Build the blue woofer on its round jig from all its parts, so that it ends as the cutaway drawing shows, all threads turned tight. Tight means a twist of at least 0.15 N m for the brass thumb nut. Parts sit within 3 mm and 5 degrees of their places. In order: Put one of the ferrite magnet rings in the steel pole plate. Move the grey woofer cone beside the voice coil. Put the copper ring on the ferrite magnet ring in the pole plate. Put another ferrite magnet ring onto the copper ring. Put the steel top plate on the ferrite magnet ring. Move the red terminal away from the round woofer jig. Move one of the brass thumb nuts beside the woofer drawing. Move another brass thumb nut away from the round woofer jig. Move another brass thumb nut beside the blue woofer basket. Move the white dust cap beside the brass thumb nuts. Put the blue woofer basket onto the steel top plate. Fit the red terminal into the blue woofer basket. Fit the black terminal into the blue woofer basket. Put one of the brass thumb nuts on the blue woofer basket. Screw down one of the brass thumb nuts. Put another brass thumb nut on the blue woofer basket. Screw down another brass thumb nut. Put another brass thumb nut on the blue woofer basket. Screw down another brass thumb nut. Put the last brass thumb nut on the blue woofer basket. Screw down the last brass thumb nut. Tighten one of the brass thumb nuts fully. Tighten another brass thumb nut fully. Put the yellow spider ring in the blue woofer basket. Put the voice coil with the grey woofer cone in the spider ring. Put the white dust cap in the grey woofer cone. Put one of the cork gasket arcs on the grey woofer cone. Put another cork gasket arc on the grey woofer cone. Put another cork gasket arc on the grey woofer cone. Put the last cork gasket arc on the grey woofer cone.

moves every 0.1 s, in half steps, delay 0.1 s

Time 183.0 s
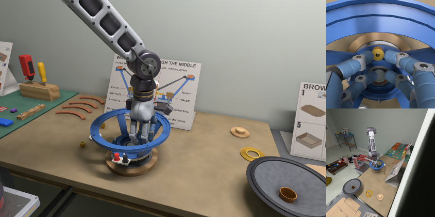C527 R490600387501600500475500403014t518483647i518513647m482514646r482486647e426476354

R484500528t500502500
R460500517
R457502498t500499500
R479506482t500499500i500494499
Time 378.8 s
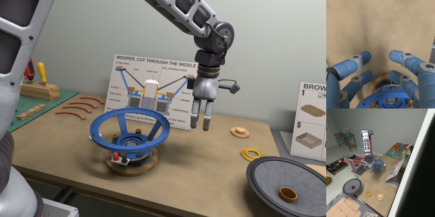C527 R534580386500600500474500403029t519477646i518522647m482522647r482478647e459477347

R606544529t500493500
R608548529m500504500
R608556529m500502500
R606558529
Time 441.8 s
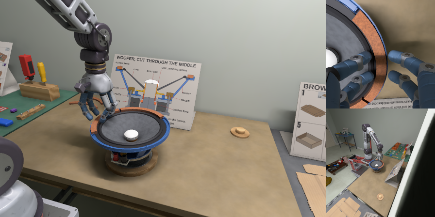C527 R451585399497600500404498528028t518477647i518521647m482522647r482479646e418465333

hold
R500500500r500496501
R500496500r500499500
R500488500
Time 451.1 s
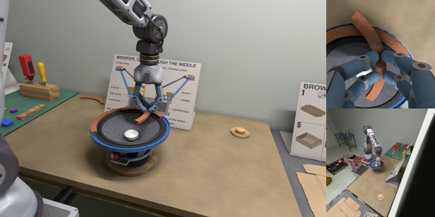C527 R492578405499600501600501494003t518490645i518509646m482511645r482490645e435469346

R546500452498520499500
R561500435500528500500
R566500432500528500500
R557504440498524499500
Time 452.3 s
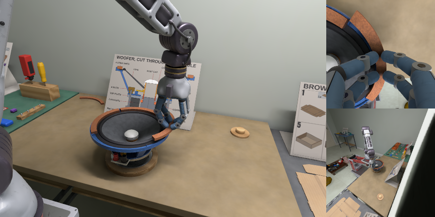C527 R510581386500600500594500467003t518490645i518509646m482511645r482490645e443470342

R479502484
R478502483501502498500
R482508487
R494514495502502501500
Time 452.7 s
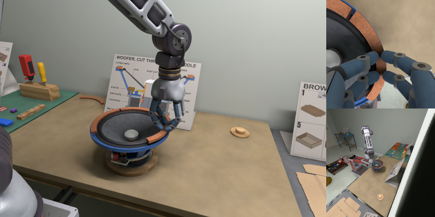C527 R506582383501600501594499465003t518490645i518509646m482511645r482490645e439469340

R498516499
R500514500500500500500
R500510500
hold
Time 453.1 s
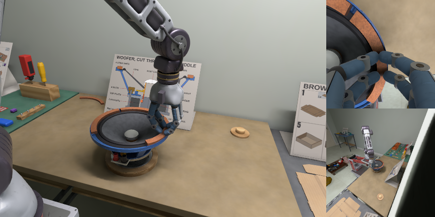C527 R506585383501600501594500465000t518491645i518504643m482512646r482491645e440469340

hold
R500500500t501505498i500495498
R500492500
R500486500
R500486500
R500492500
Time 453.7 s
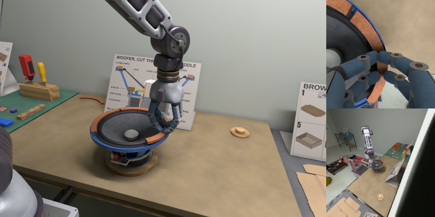C527 R506583383501600501594500465000t519491645i518503643m482512646r482491645e439469340

R502496501
hold
hold
R499500502500500497500
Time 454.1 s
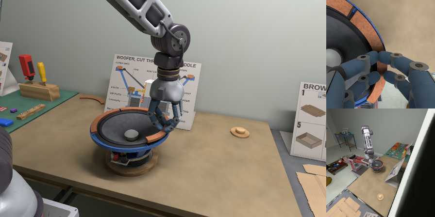C527 R506582383501600501594500465000t519491645i518503643m482512646r482491645e438469339

R499500502500500493500
R496500502500498490500
R495500504498498489500
R496502505498498489500
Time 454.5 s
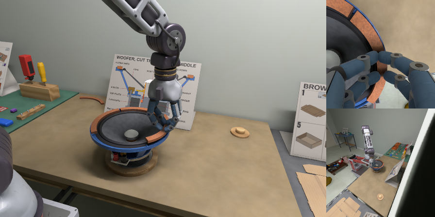C527 R505582383506600501594495466000t519491645i518503643m482512646r482491645e437468339

R498502503498498489500
R499504502
R499506502498500496500
hold
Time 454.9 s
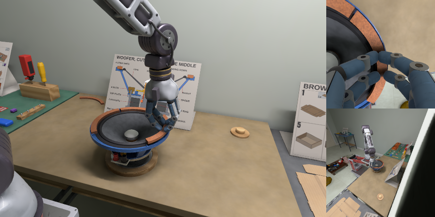C527 R505583384512599500594489467000t519491645i518503643m482512646r482491645e434468338

hold
hold
R500504500
R500508500
R500510500
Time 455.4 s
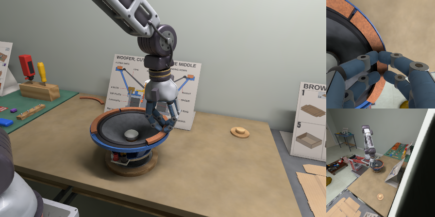C527 R505583384513599499593488467000t519491645i518503643m482512646r482491645e434468339

R500508500
R500506500
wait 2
Rt500503499i500497499m500491496r500507498
Rt500496500i500506501m500499498r500498500
Rt500488502i500517503m500509500r500488502
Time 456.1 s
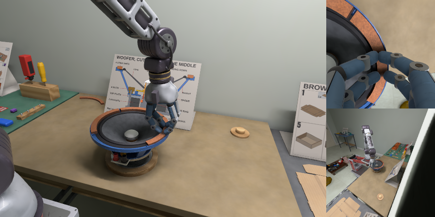C527 R505585384513599499593488467000t519491645i518504644m482512646r482492645e435468339

Rt500486502i500519503m500512501r500485502
Ri500515502r500485502
Rt500493501
Rr500490501
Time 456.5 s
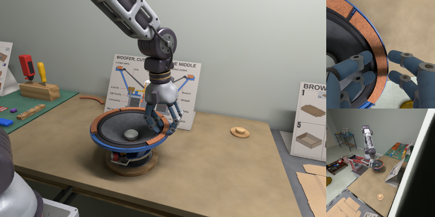C527 R505585384513599499593488467026t519479646i518521647m482522647r482482645e435468339

R498502499t500499500i500501500r500490502
R498498499r500489503
R498494499t500501500r500489503
R499482502r500492502
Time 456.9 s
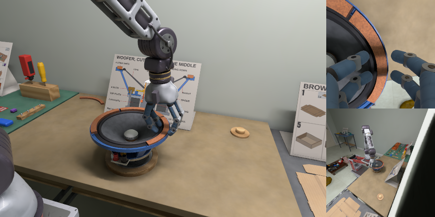C527 R505585384513599499594488467033t519475647i518524647m482524647r482475647e435468339

R498462503r500502500
R488460516500494500500r500505499
R472474537500486500500
R452492561499480502500
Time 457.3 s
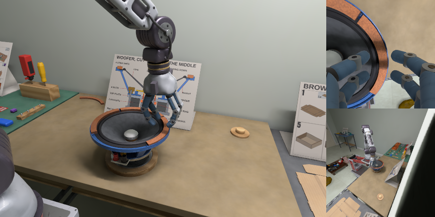C527 R503578386513599500594488469032t519476647i518524647m482524647r482474647e432467337

R435500581498474503500
R426506592499468504500
R424506595499468504500
R424504595500468503500
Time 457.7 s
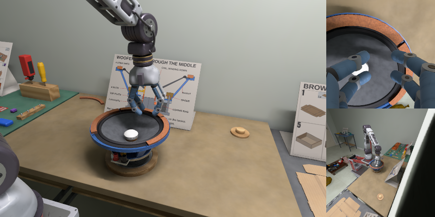C527 R490578403511599501599489489032t519476647i518524647m482524647r482476647e430467341

R423506597500468503500
R423504597500466503500
R424506598499466504500
R425506597500468503500
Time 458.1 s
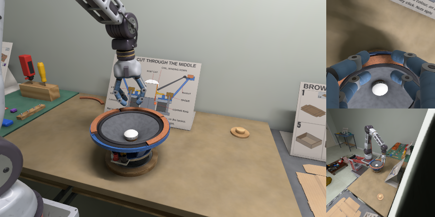C527 R473579423510600502599490512032t519476647i518524647m482524647r482476647e428469349

R424506595500468503500
R423504597500468503500
R424506598500468503500
R424506595502468504500
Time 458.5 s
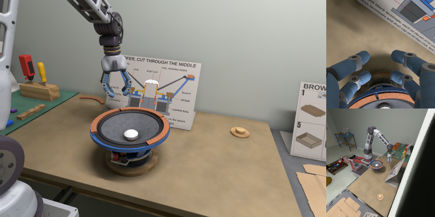C527 R457580443507600503593492535032t519476647i518524647m482524647r482476647e427472361

R424506595502466504500
R424506595502466501500
R423506597502468501500
R424504595502468501500
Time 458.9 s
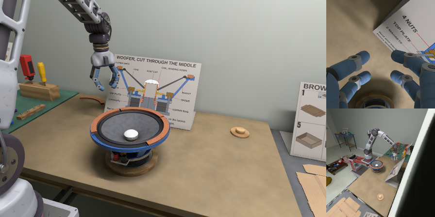C527 R441581463505600505583493556032t519476647i518524647m482524647r482476647e423478374

R425506597502468501500
R429512589503470502500
R437526578503474502500
R443542572502476501500
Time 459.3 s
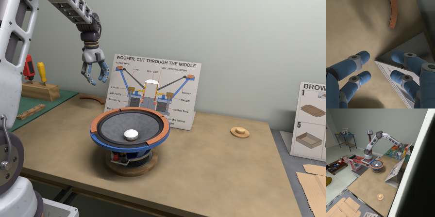C527 R425583482503600506568493573032t519476647i518524647m482524647r482476647e418487388

R441558576502474501500
R439568579502474501500
R436572579502474501500
R440570577503474500500
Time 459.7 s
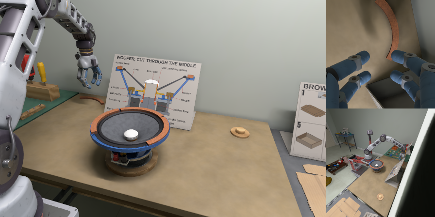C527 R412595498501600507554493584032t519476647i518524647m482524647r482476647e413500402

R441566573504474501500
R454558558504480501500
R472550534502488501500
R490530513
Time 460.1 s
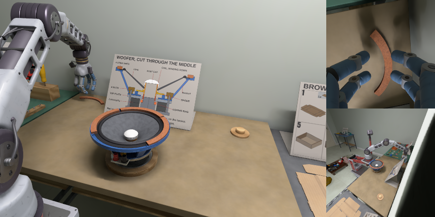C527 R401608511500600508540492591032t519476647i518524647m482524647r482476647e407517415

R498514503
hold
hold
hold
R518504499
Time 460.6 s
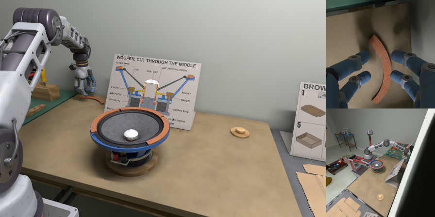C527 R401611512500600508539492592032t519476647i518524647m482524647r482476647e407521417

R536508499500502500500
R548516499
R547522498502502501500
R531528498
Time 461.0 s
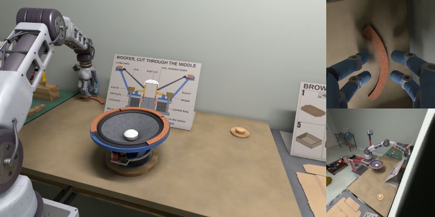C527 R407613512500600508540492591032t519476647i518524647m482524647r482476647e410521417

R512526501
R500518503
hold
R500500500
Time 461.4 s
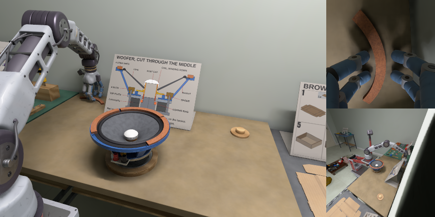C527 R411618512499600509540492591032t519476647i518524647m482524647r482476647e412522418

hold
Rt500502500i500498500m500498500r500502500
Rt500505500i500495500m500495500r500505500
Rt500505500i500495500m500495500r500505500
Rt500505500i500495500m500495500r500505500
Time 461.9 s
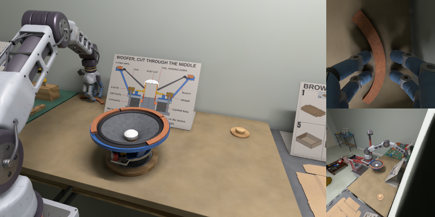C527 R411618512499600509540492591026t519480647i518521647m482521647r482478647e412522418

Rt500505500i500495500m500495500r500505500
Rt500505500i500495500m500495500r500505500
Rt500505500i500495500m500495500r500505500
Rt500505500i500495500m500494500r500505500
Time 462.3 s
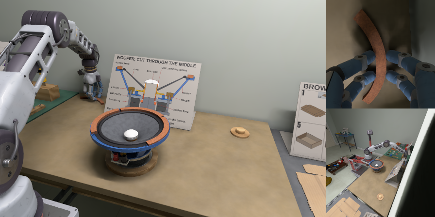C527 R411618512499600509540492591014t519486647i518515647m482515647r482484647e412522418

Rt500505500i500495500m500494500r500505500
Rt500501500i500494500m500499500r500501500
Rt500503498i500496498m500494497r500505498
Rt500506497i500492496m500489495r500510496
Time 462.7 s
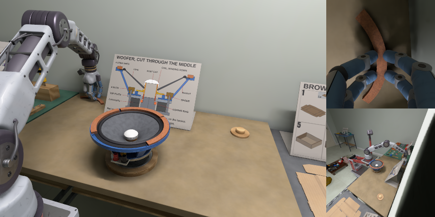C527 R411618512499600509540492591007t519489647i518511647m482513648r482486647e412522418

Rm500491496
Ri500493497
Rt500504499i500492497m500491497r500509497
Rt500505498i500491496m500490496r500510496
Rt500506497i500489495m500489495r500511495
Rt500507497i500488495m500487495r500512495
hold
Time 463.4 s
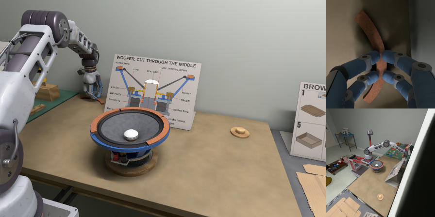C527 R411617512500600509540492591002t519492646i518510646m482510646r482489646e412522418

R500500500500500500500
R500492500i500488494
R500482500
R500472500
R500472500
R500482500
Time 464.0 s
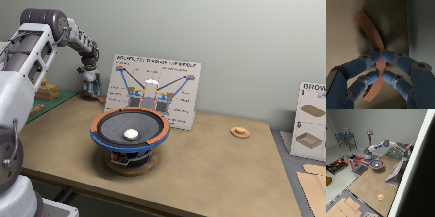C527 R411614512500600509540492591002t519492646i518510646m482510646r482489646e412521417

hold
hold
R504490491500506500500
R510480477500514500500
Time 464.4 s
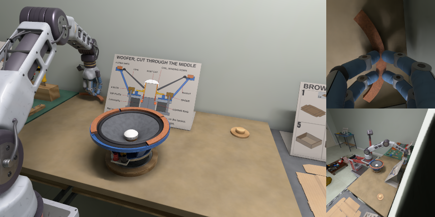C527 R411612512500600509540492591002t519492646i518510646m482510646r482489646e412520417

R518462456499524502500
R525452436498536503500
R533436420498546503500
R535432409496550502500
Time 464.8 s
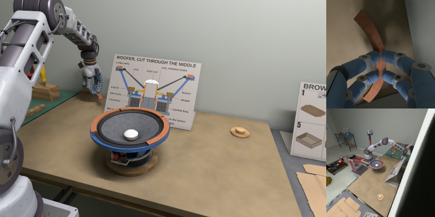C527 R414605504500600509555493583002t519492646i518510646m482510646r482489646e414509410

R537432403495554504500
R540438400495556504500
R543454395496560502500
R545470389496562502500
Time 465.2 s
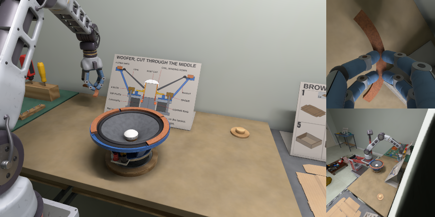C527 R422592484500600507582496557002t519492646i518509646m482509646r482489646e417491394

R545478386495564504500
R545478386496564502500
R545480386496564502500
R545480386496564502500
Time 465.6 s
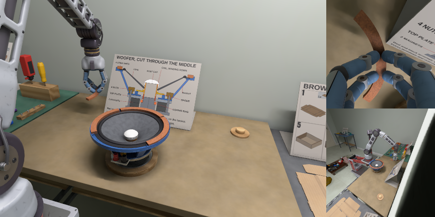C527 R432586461501600505599498515002t519492646i518509646m482509646r482489646e420479376

R545480386496564502500
R545478386496562499500
R545480386496562499500
R545480386497564500500
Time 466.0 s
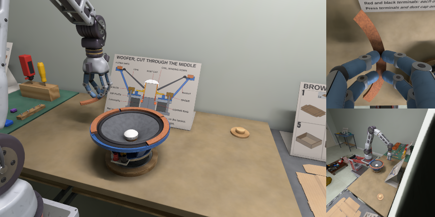C527 R441582437501600503595500469002t519492646i518509646m482509646r482489646e422470357

R544482391497562500500
R541486398496558499500
R533492420496546499500
R525494439496534499500
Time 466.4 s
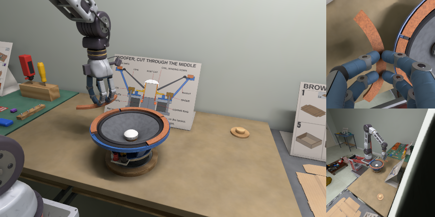C527 R451579414501600501572500431002t519492646i518509646m482509646r482489646e420466339

R520496453498526499500
R520498453498526499500
R526500435498536499500
R535500414497548498500
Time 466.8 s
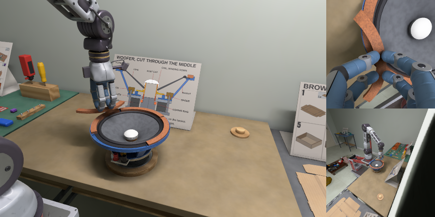C527 R455578402502600500555499417002t519492646i518509646m482509646r482489646e418465332

R542500397497558498500
R545502389497564498500
R545500386497564498500
R543500390498562496500
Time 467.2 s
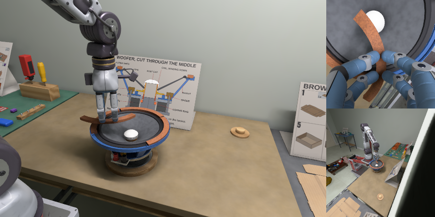C527 R464578382502600498519497402002t519492646i518509646m482509646r482489646e413465322

R539502404498554496500
R530504423497544498500
R520514453497526498500
R510520477497512498500
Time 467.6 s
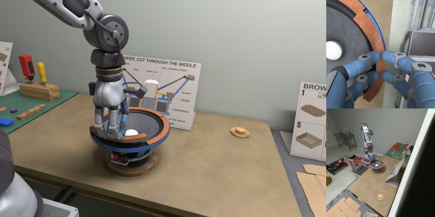C527 R472578362502600497479497402002t519492646i518509646m482509646r482489646e406465318

R505516494
hold
R500500500
hold
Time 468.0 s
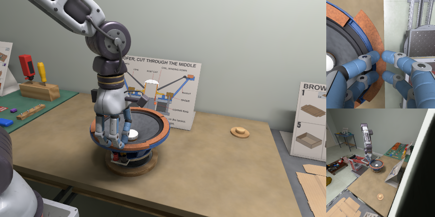C527 R473581359503600495474496403002t519492646i518509646m482509646r482489646e407465319

hold
R497500508
R492502514
R489502522
R486504525
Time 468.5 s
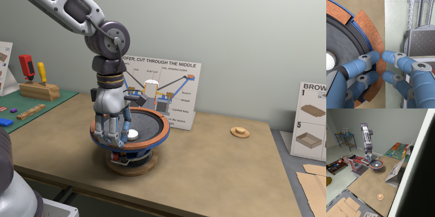C527 R472581360503600495474496403002t519492646i518509646m482509646r482489646e408465319

R491510518
R497514508
R499516502
R500514500
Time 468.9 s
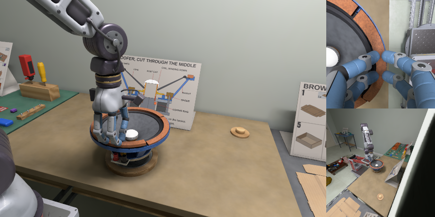C527 R471583364503600495474496403002t518492646i518509646m482509646r482489646e409465320

R500508500
hold
R500502500
hold
Rt500507497i500489495
Rt500501498i500495497m500495497r500506497
Rt500491500i500507499m500507499r500494499
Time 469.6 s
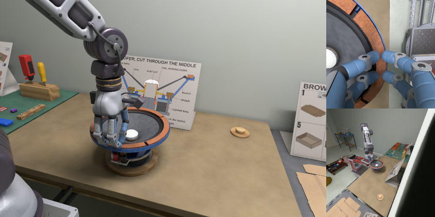C527 R471585364503600495474496403002t518492646i518509646m482509646r482489646e410465321

Rt500483501i500516501m500516501r500486501
Ri500517501m500517501r500485501
Ri500511501m500511501
Rt500497500
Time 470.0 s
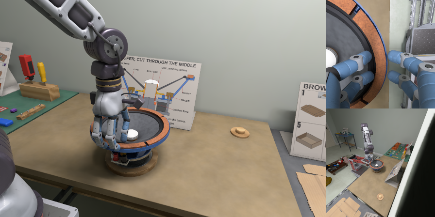C527 R471585364503600495474496403028t518477647i518522646m482522647r482479646e411465321

R500500500499500502500r500494501
hold
R500496500500500500500r500499501
R500488500r500501500
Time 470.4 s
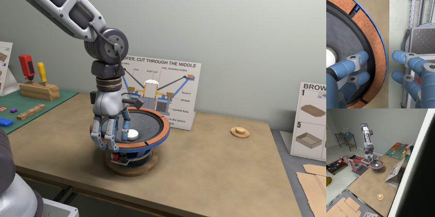C527 R471585364502600495474495403035t518474647i518526646m482526647r482473646e411465321

R502470501
R506454505
R522440517
R544434531
